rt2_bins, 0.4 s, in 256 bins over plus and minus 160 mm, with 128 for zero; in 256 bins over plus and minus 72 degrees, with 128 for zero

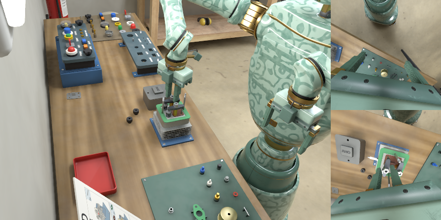R 448 -218 146, 0 -1 -100, -18 98 -1, 24. L 340 138 198, 0 -1 -100, 0 100 -1, 110. Base. Camera 957 372 740, -48 -59 -65, -80 59 6

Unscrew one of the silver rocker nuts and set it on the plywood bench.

0 128 128 128 127 127 50 199 128 128 128 128 128 128 0 128 128 128
